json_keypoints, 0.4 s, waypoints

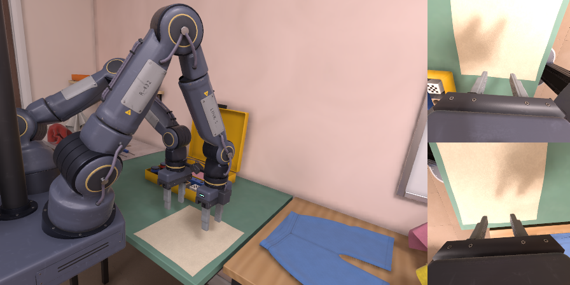R 341 -348 78, 0 1 -100, 100 -1 0, 50. L 344 -188 79, 1 0 -100, -100 1 -1, 50. Base. Camera -195 -719 502, 78 56 -27, 60 -79 8
{"right": {"points": [340.6, -348.7, 198.3, 305.6, -347.5, 78.3, 375.6, -348.4, 78.3]}, "left": {"points": [342.9, -188.9, 198.6, 308.8, -188.0, 78.4, 378.7, -188.9, 78.9]}, "base": [0.0, 0.0, 0.000]}

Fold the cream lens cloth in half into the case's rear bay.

{"right": {"points": [336.6, -351.7, 132.1, 301.7, -350.8, 12.1, 371.6, -351.7, 12.1]}, "left": {"points": [340.0, -191.2, 132.6, 305.9, -190.7, 12.4, 375.8, -191.6, 12.9]}, "base": [-0.1, -0.1, 0.000]}
